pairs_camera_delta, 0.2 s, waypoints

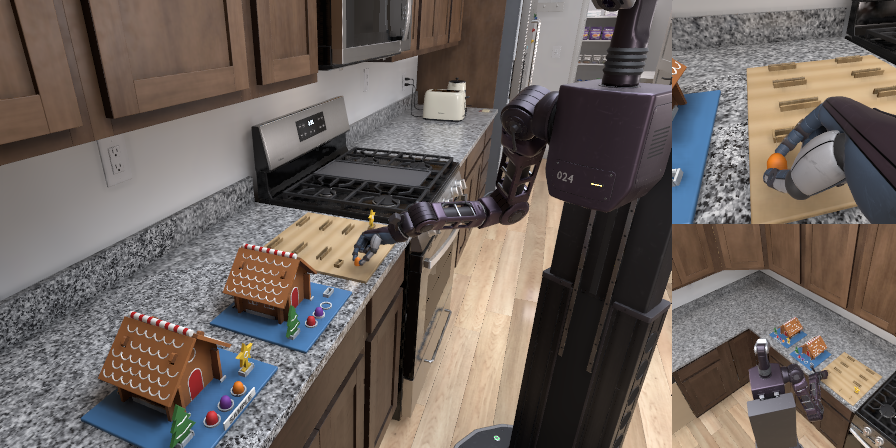R 61 94 1207, -54 84 -5, -58 -33 74, 6, tips 13 26 104, 13 52 105, 6 37 57, -8 33 51, -17 33 46. Base. Camera 1544, -1 -91 -41

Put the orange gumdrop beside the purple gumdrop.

position x=+0 y=-5 z=-2 rotation rx=-0.2 ry=-0.4 rz=-0.5 grip=-6 thumb thumb_x=+1 thumb_y=+12 thumb_z=-4 index index_x=+2 index_y=-12 index_z=-4 middle middle_x=+0 middle_y=+0 middle_z=-4 ring ring_x=+0 ring_y=+0 ring_z=-2 little little_x=+0 little_y=+1 little_z=-3 | base forward=+0 left=+1 turn_left=+0.0
